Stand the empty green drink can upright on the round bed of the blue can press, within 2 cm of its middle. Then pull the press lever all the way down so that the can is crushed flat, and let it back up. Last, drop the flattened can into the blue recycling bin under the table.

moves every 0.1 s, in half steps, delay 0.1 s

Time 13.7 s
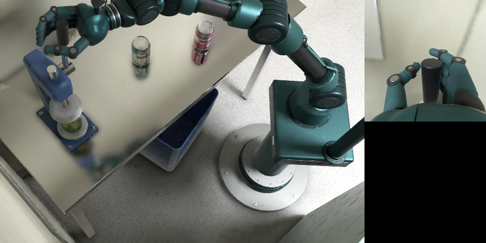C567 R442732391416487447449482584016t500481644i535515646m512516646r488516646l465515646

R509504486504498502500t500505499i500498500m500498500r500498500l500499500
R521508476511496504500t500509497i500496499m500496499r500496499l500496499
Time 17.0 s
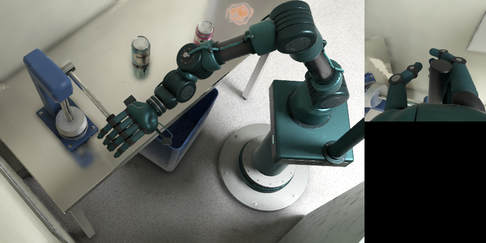C567 R477806357427516434497402479014t500484644i535517647m512516647r488516646l465515647

R497502497496500501500i500495499
R499488496490500498500
R502460493479500492500m500498500r500498500
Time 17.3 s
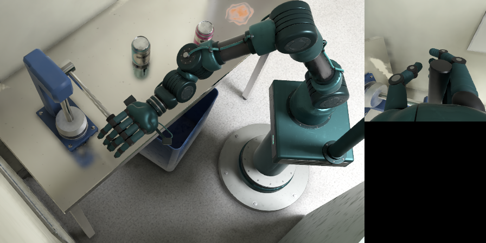C567 R477805356427516433496402481013t500484644i535515646m512515646r488515646l465515646

R502428493470500484500i500497500
R499404496460500476500
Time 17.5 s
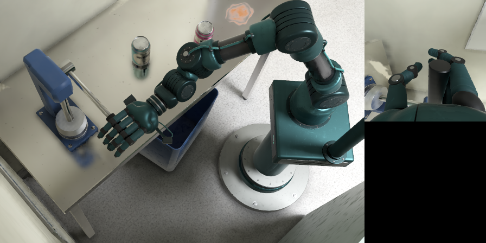C567 R477800356428513432492401489012t500484644i535514646m512514646r488515646l465514646

R493390501455500473500i500498500l500501501
R485384510452502470500
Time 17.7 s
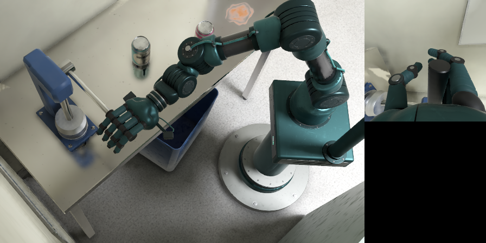C567 R477790355429510430484401503012t500484644i535513647m512514646r488514647l465514646

R479386518452502470500i500499500m500500501
R471388528454504469500
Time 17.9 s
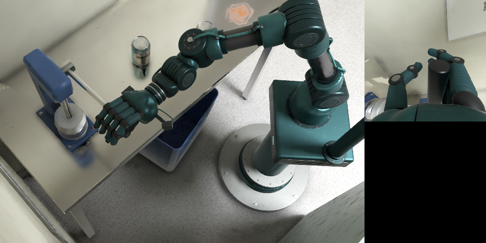C567 R475778356429506430474405519012t500484644i535513647m512514646r488514646l465515647

R464392534454504469500r500501500
R455396542454506469500i500500499
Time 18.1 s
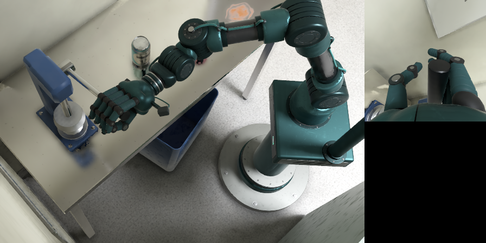C567 R472766359429503430464413533012t500484644i535514647m512515647r488514646l465516647

R449404551453506467500
R441412557454508469500m500500499
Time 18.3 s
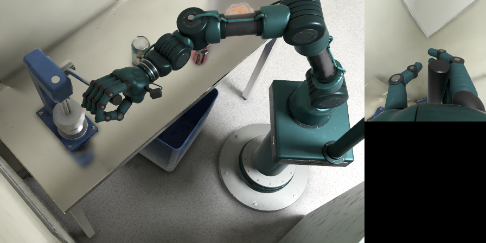C567 R468756364428499431456424547013t500484644i535514646m512515647r488515647l465516647

R437418561452510470500
R435428562455512473500i500500501
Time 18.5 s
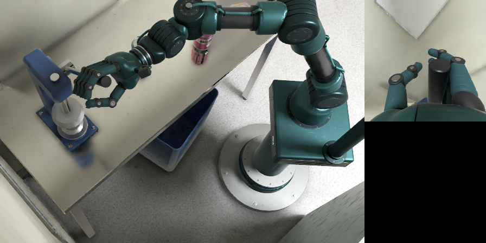C567 R462747370426497433449437559013t500484644i535514646m512515647r488515647l465516647

R438440563458512476500i500500501
R445456556463512482500i500500501
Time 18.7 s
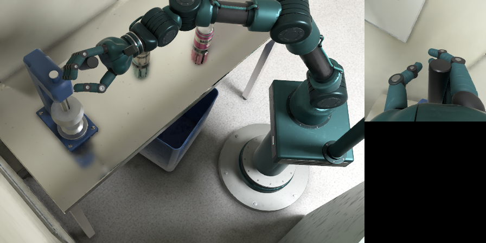C567 R456741376423494437446452570013t500484644i535515646m512515646r488515647l465516647

R453466549467510487500
R462476539474508488500
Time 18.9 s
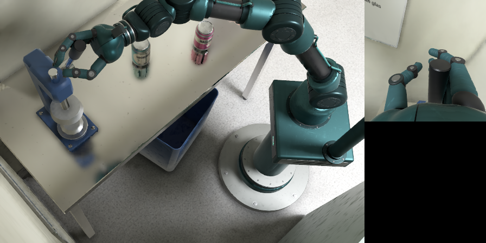C567 R451736382420491440446464577013t500484644i535515647m512515646r488515647l465516647

R470484532479508492500
R477488523485506495500
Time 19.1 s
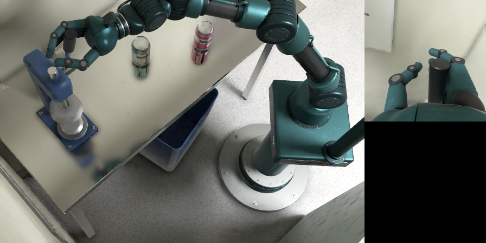C567 R447734386419490443447473580013t500484644i535515647m512515646r488515647l465516647

R482492519487504498500i500499499
R485494516490504498500
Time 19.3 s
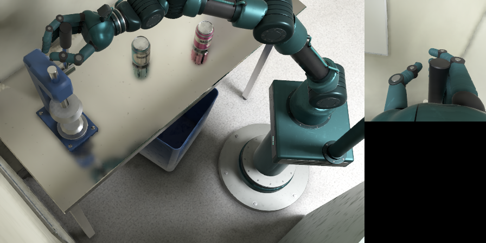C567 R445733388418488444448478582013t500484644i535515647m512515646r488515647l465516647

R489494512493504498500l500499499
R492496507
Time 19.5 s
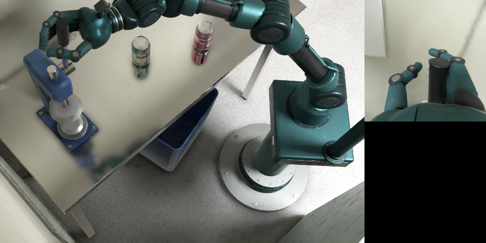C567 R444733389417487446448481583013t500484644i535515646m512515646r488515647l465516647

R497498503497502500500
Ri500501500
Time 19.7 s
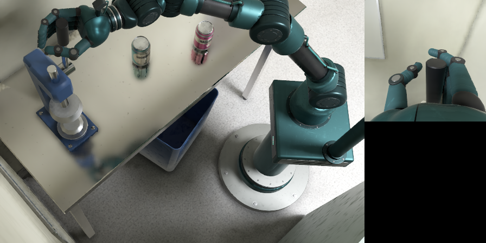C567 R443732390417487446449482584013t500484644i535514646m512515646r488515647l465515646

hold
hold
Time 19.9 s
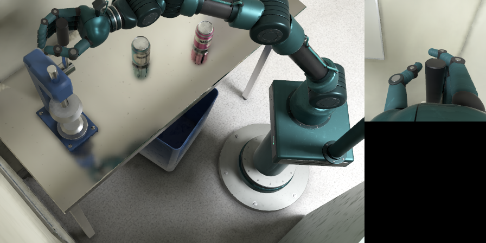C567 R443732390416487447449482584013t500484644i535515646m512515646r488515647l465514646

Rt500496501i500505502m500503501r500503501l500505502
Rt500482506i500520505m500517505r500517505l500523505
Rt500465506i500558500m500538505r500533504l500549503
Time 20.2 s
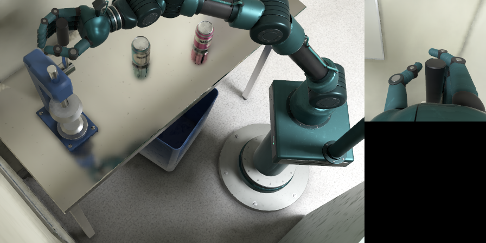C567 R443732390416487447449482584016t500482645i535518647m512516647r488517647l465517647

Rt500451502i500568491m500544502r500547501l500572488
Rt500454497i500557484m500542496r500540497l500560483
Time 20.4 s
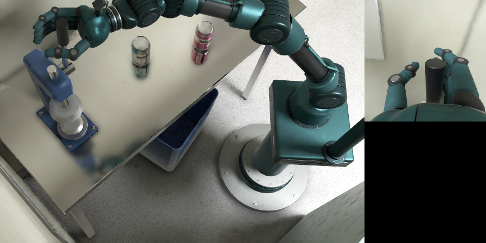C567 R443732390416487447449482584054t500466650i535551652m512539652r488537652l465547652

Rt500467494m500527494r500529495l500541481
Ri500515491
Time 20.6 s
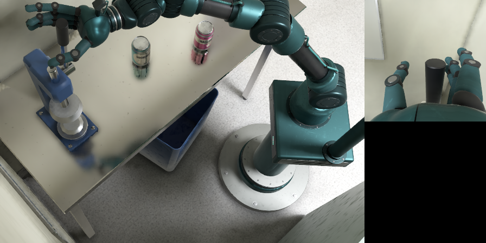C567 R443732390416487447449482584106t500439650i535587641m512565650r488564650l465588640

Rt500488496i500513490l500510492
hold
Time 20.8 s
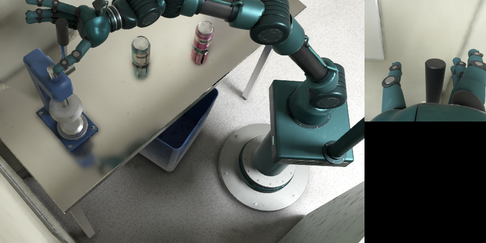C567 R443732390416487447449482584124t500430647i535595635m512572647r488573647l465599632

R504502505t500499498m500497500r500497499
R511502512t500505499m500493500r500494500
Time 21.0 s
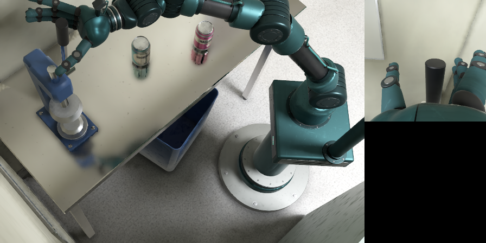C567 R443732390416487447449482584126t500425645i535601631m512573646r488573647l465602630

R527504527t500509499m500490500r500491500
R545506543t500509499m500490500r500490500
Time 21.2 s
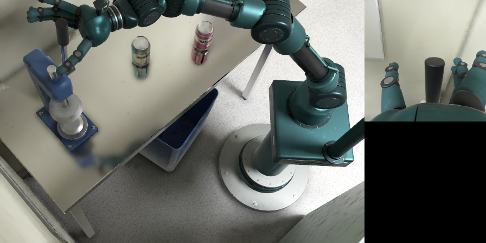C567 R444732392416486447449482584120t500430646i535602629m512568647r488569647l465602629

R560518554500502497500t500509499m500490500r500490500
R566534557499506493500t500508499m500490500r500490499
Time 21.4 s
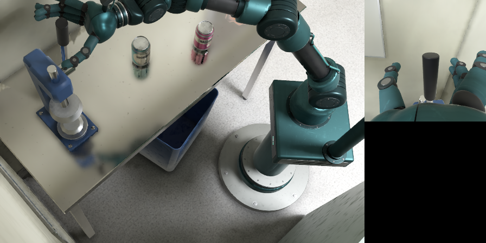C567 R450733396416486447450482584108t500435645i535602629m512562647r488562647l465602629

R559558546499512487500t500506499m500496500r500497499
R548580530498520483500t500506500m500496500r500496500
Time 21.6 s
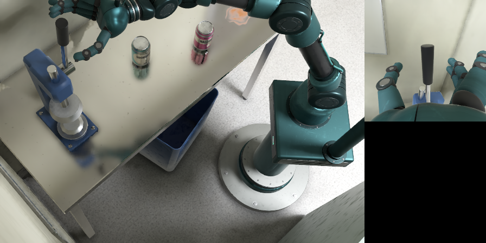C567 R456737402414488449451484586098t500439645i535603629m512556647r488556647l465602629

R532604509498524480500t500498500
R520618496500524479500t500506501i500496503m500490500r500490500l500496503
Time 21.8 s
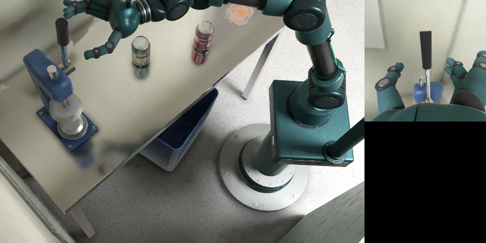C567 R461746405410493456457488589095t500441645i535603629m512555647r488555647l465602629

R511626488501524480500t500500499i500501500m500499500r500498500l500501500
R507630483501526480500t500504499i500501499
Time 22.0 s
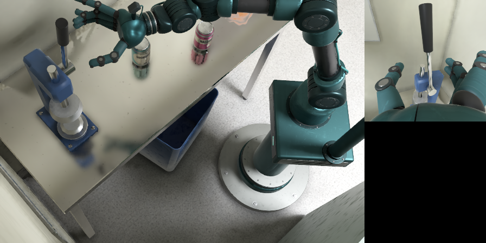C567 R462759404407499463464491593090t500441645i535601631m512550647r488550647l465601631

R505630482503526482500
R505628482504524483500
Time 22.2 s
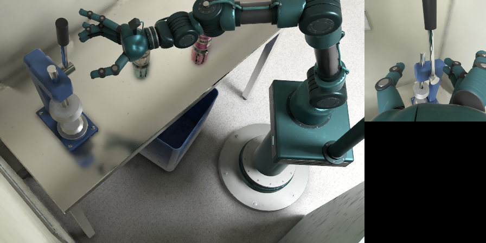C567 R463772403404505472472493596090t500443645i535602629m512552647r488552647l465603629

R503628482502522485500
R501630480504520486500t500501500
